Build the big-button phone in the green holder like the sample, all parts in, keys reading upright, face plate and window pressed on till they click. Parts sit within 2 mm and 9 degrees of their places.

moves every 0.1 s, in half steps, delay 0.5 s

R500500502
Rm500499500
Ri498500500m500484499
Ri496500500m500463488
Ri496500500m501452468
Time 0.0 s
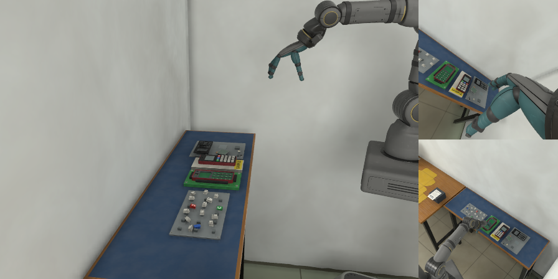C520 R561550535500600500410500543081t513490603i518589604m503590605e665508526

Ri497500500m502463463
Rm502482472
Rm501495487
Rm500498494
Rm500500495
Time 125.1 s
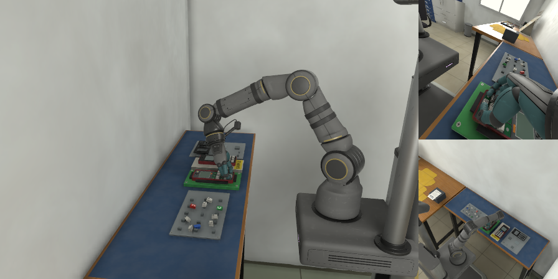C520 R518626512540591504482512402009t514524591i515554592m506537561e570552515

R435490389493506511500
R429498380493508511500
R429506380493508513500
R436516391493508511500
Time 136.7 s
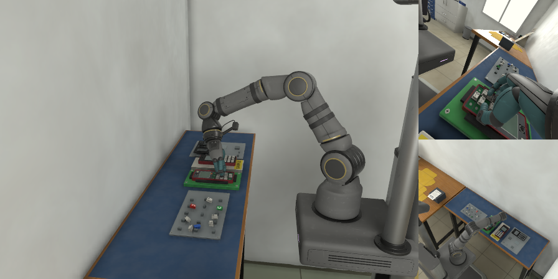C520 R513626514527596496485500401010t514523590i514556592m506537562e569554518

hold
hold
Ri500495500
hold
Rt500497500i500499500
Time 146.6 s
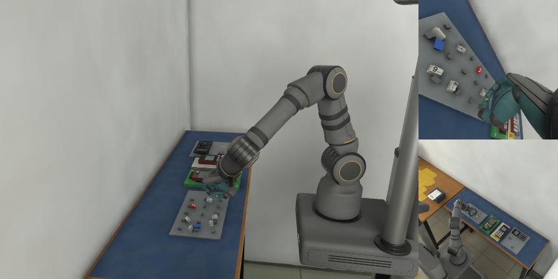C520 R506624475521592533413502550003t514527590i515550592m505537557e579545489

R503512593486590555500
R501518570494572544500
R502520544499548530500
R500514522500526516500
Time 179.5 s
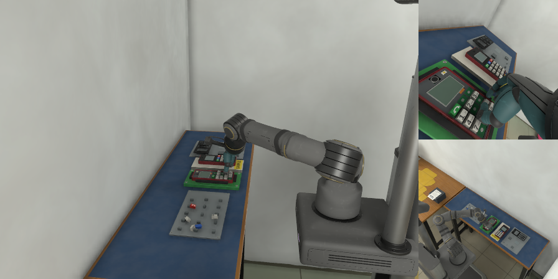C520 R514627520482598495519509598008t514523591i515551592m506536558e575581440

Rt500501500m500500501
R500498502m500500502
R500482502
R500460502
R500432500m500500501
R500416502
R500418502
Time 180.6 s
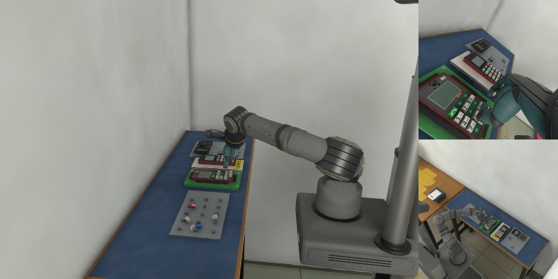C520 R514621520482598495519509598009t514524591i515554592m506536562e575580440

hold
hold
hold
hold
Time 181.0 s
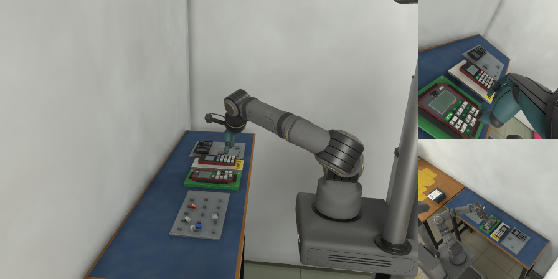C520 R514609520482598495519509598009t514524591i515554592m506536562e575576442

R498502502
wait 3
R495502485496490502500t500499500i500502500
R489504469492478503500
R483504452479454508500
R478506442469434509500
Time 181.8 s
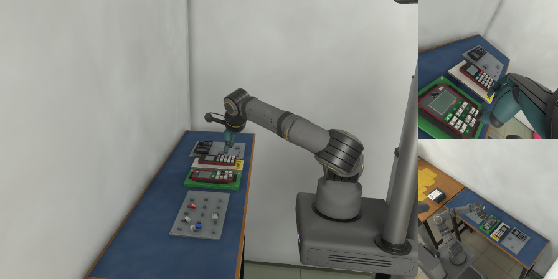C520 R514609520482598495519509598009t514524591i515554592m506536562e575576442

R473508431457410508500
R468510420451396505500
R462510414450386499500e523396613
R459508407452384493500e495410630
R455506403461382492500e469434630
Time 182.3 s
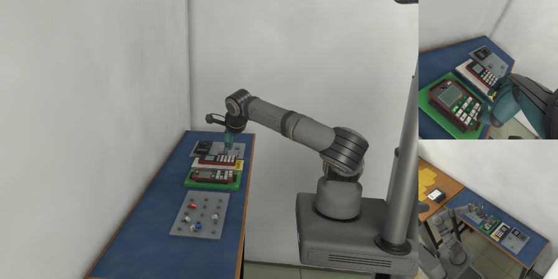C520 R513609515482598489508513599010t514523590i515556592m506536562e579574442

R454500397467380493500e447460609
R454496393474380497500e429492567
R455494389480380504500e419518528
R459502389481384510500e417534504
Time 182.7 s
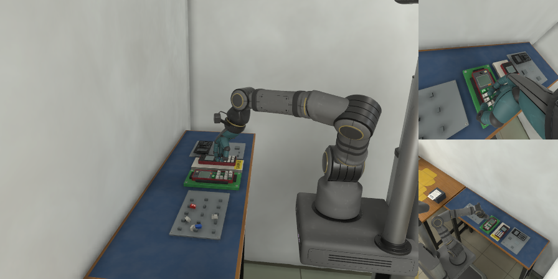C520 R509610503491591460463534586010t514523591i515556592m506536562e587556455

R461512392480386516500e420544494
R466528398476390522500e424548494
R467540404471394525500e428552495
R473552411463398526500e426558501
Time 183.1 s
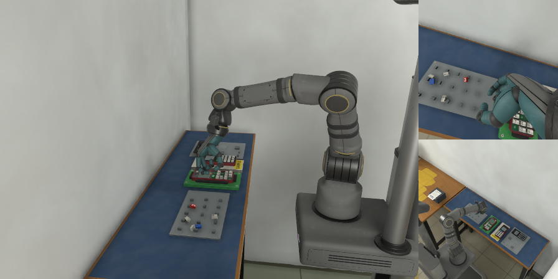C520 R502611484534579449419552527010t514523591i515556592m506536562e580548473

R474558417457404526500e421566504
R475560425452410521500
R478558436452420515500
R483552452459436508500
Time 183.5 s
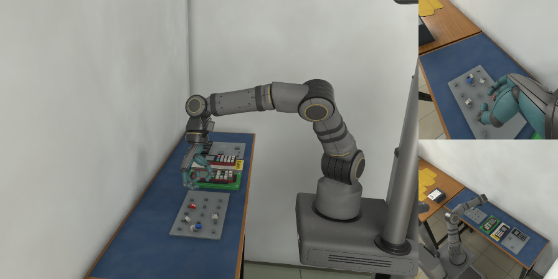C520 R496612466555579472418545465010t514523591i515556592m506536562e567555472

R489544469468454503500
R495528485480474500500
R498514496
hold
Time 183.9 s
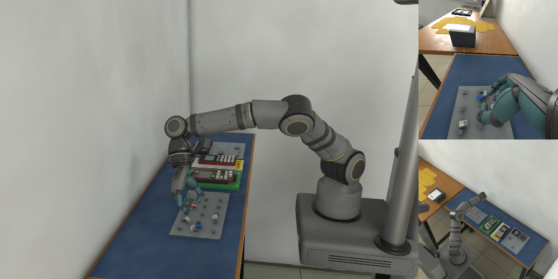C520 R492621452555583487448521418010t514523591i515556592m506536562e554565473

hold
R500500502
hold
hold
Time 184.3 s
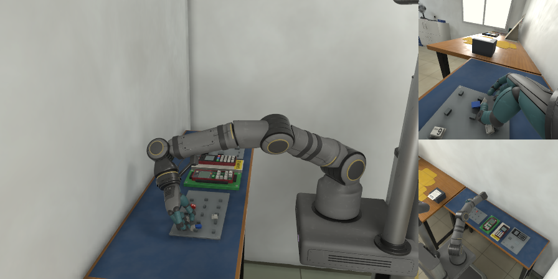C520 R489629445556582487476501403010t514523591i515556592m506536562e544578476

hold
hold
R502504502t500498500i500501500
R504510502500498500500
R506512503
R506510503
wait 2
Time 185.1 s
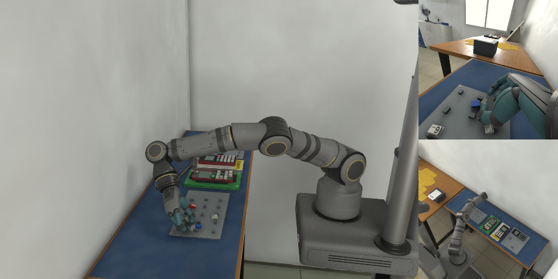C520 R489629445556582487477500403010t514523591i515556592m506536562e543579476

R500500500
hold
hold
hold
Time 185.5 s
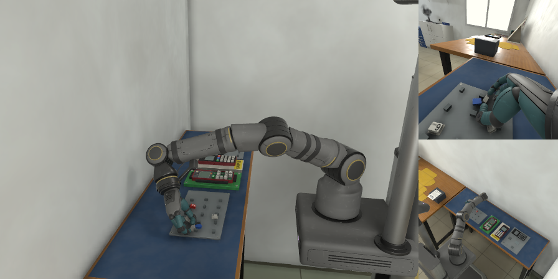C520 R490631445556582487478500402013t514521590i514557592m506536562e543579476

hold
R502498502
hold
hold
hold
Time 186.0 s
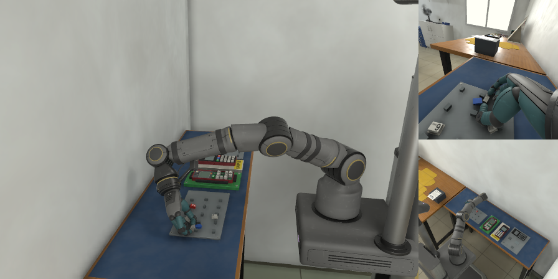C520 R490631445556582488478500402013t514521590i515557592m506536562e543579476

R500498502t500503500i500497500
Rt500505500i500495500
Ri500495500
Ri500495500
Ri501495500
Rt500501500i500495500
Rt500498499i500499499
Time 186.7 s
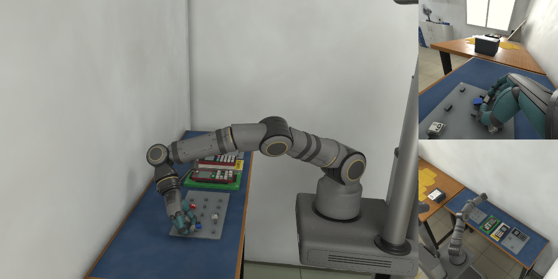C520 R490631445556582488478500402011t514522591i514556592m506536562e544579476

Rt500500499i500499499m500500499
Rm500500498
Rt501503499i501497499m500500497
hold
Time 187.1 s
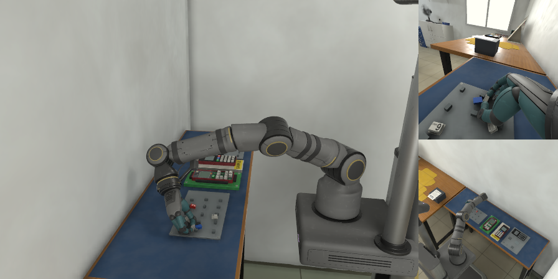C520 R490631445556582488478500402005t514526591i515550592m506536562e544579476

Rm500500498
Ri500498499m500500498
hold
hold
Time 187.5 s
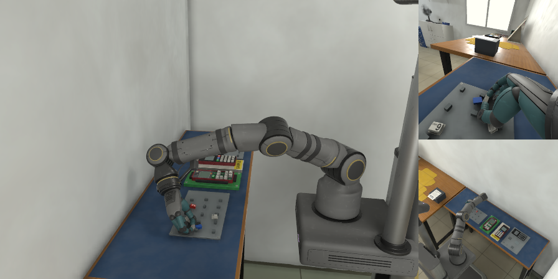C520 R490631445556582488478500402005t514525590i515550592m506536561e544579476

Re501492512
Re499486528
Re498482542
Re495486550
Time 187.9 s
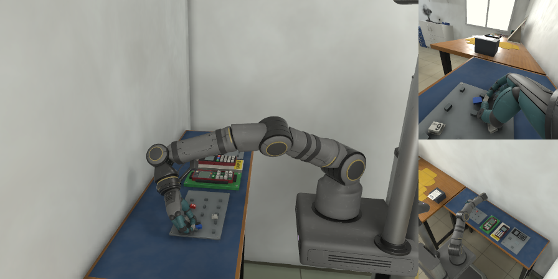C520 R490631445556582488478500402005t515526590i516550592m506536558e544579476

Re495490548
Re495494548
Re495496548
Re495500550
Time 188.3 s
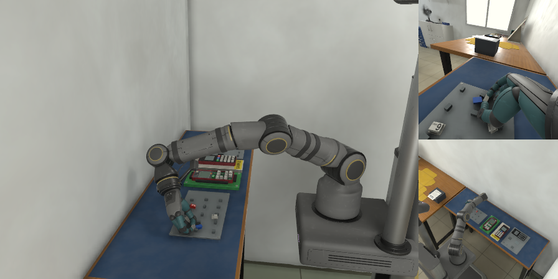C520 R490631445556582488478500402005t515526590i515550592m506536558e543578477

Re495504550
Re493510548
Re493514548
Re493518548
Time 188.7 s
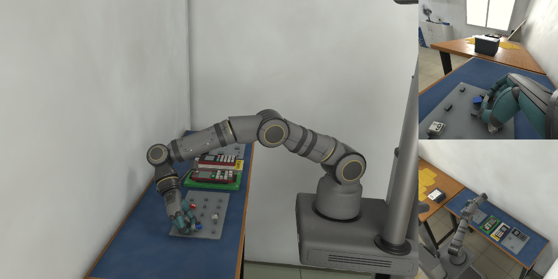C520 R490631445556582488478500402005t515526590i515550592m506536558e542576485

R502498500e493520548
Re493524546
R501488508499500506500
R502474518503500512500
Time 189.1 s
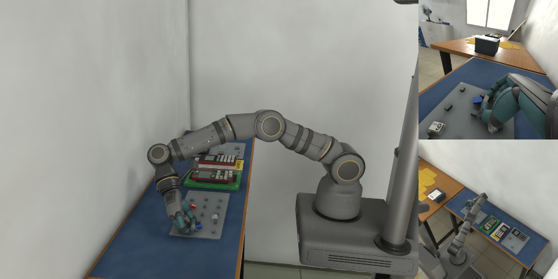C520 R490631445556582488478500402005t515526590i515550592m506536558e541577493

R506464537507502531500e540438542
R512464558511502551500
R515472576515502570500
R517480588518502578500
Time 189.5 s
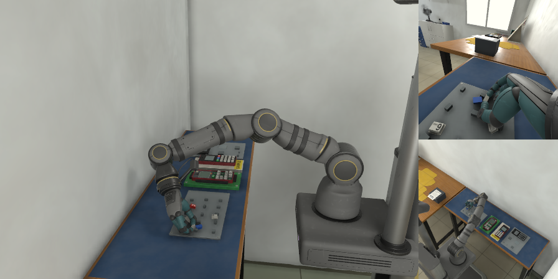C520 R490631445556582488478500402005t515526590i515550592m506536558e540580501

R519488590520502580500
R521496593520502582500
R521502593522502583500
R519508594522502583500
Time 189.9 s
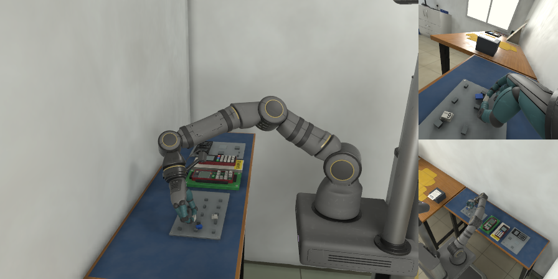C520 R490627451539592490477500403005t515526590i515550592m506536558e545572508

R519516594522502581500
R517524594522502579500
R516524582521502568500
R512522565517502556500
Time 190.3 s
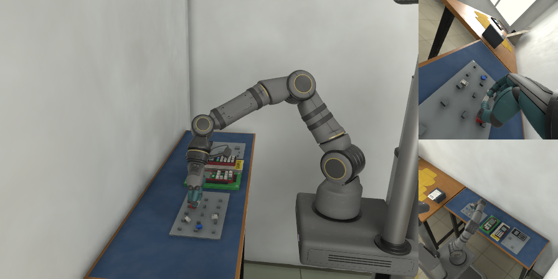C520 R492625467492600501476499403004t515526590i515550592m506536558e566554516

R506516541510502537500
R502514520
hold
hold
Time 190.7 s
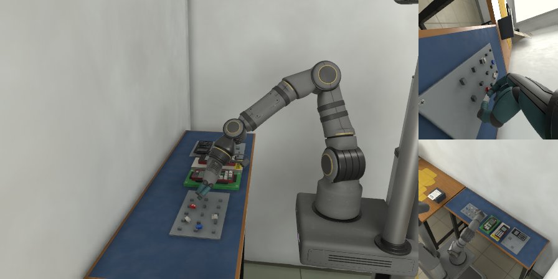C520 R493627480453587511475499403004t515526590i515550592m506536558e586548521

hold
Rt499501500i500497499
hold
Rt500501500i501498499
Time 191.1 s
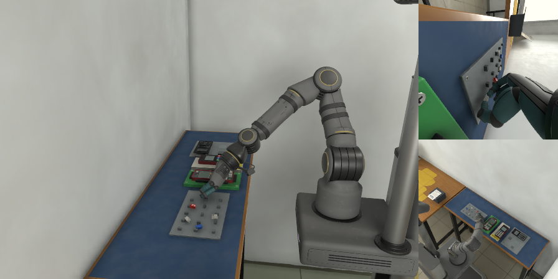C520 R494630489432571518474500403004t515526590i515550592m506536558e593556535

Rt501500500i500500499
Ri500501500
Rt500498500i499502500
Rt500497500i500503500
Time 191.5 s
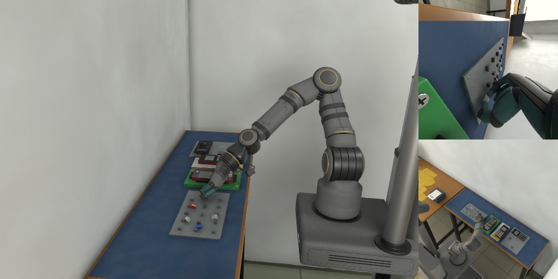C520 R494630489432571518474500403005t515526590i515550592m506536558e593556536

Rt500496500i500503500
Rt500498500i500504500m500500501
Rt499500500i499503500m500500503
Rm500500504
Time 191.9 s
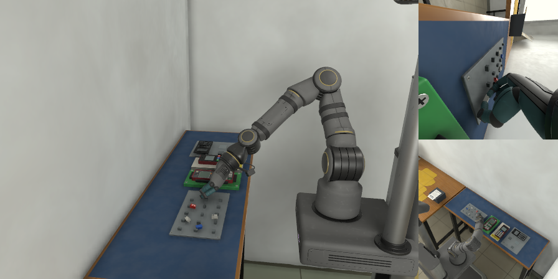C520 R494630489432571518474500403005t515525590i515550592m506536558e593556536

hold
hold
R498494502497500490500m500500501
R496488502494502477500
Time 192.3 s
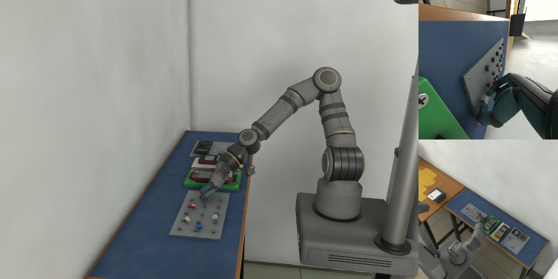C520 R494630489432571518474500403011t515522590i515554592m506536558e593556536

R494484503487504452500
R490484501480506434500
R486484501474508415500
R484484502471508405500
R485492507470508403500
